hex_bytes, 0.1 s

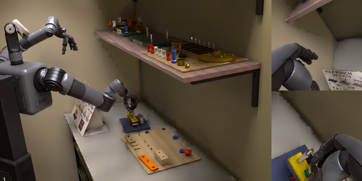R -98 839 2049, 0 100 -1, 78 0 63, 19, tips 16 28 124, 25 63 125, 6 64 125, -13 41 60. L -471 422 2106, 0 100 0, -49 0 -87, 96, tips 17 13 122, 29 -106 123, 6 -107 125, -18 -107 121. Base. Camera 1779, -2 33 94, 100 7 0

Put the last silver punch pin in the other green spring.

7877BC77E7FF80181BB897FF7CE7FF80D8377FF8008217FF800800800800800800800800800000800800800800800800800800800800800800800800800
